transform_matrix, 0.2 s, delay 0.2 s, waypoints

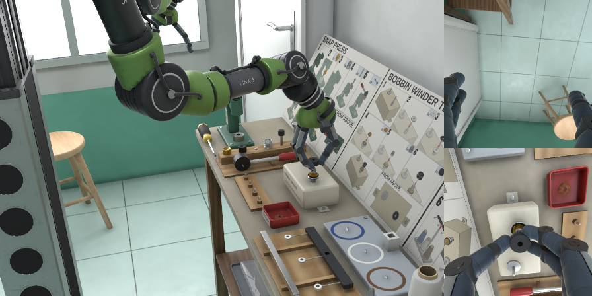R 532 -2 113, -2 0 -100, -100 0 2, 15, tips 0 -16 145, 12 14 147, -12 17 146. L 284 730 223, 0 0 -100, -100 0 0, 126, tips 0 75 145, 12 -74 147, -12 -74 147. Base. Camera 123 -1092 689, 16 89 -42, 98 -20 -6
right matrix: 0.004 -1.000 -0.021 0.532 -1.000 -0.004 -0.001 -0.002 0.001 0.021 -1.000 0.113; gripper: 0.015; thumb: 0.000 -0.016 0.145; index: 0.012 0.014 0.147; middle: -0.012 0.017 0.146
left matrix: 0.000 -1.000 -0.002 0.284 -1.000 0.000 -0.002 0.730 0.002 0.002 -1.000 0.223; gripper: 0.126; thumb: 0.000 0.075 0.145; index: 0.012 -0.074 0.147; middle: -0.012 -0.074 0.147
base: 0.000 0.000 0.000

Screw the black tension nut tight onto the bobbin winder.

right matrix: 0.012 -1.000 -0.021 0.532 -1.000 -0.012 -0.001 -0.002 0.001 0.021 -1.000 0.109; gripper: 0.001; thumb: 0.000 -0.007 0.142; index: 0.012 0.007 0.145; middle: -0.012 0.008 0.143
left matrix: 0.000 -1.000 -0.001 0.284 -1.000 0.000 -0.001 0.730 0.001 0.001 -1.000 0.223
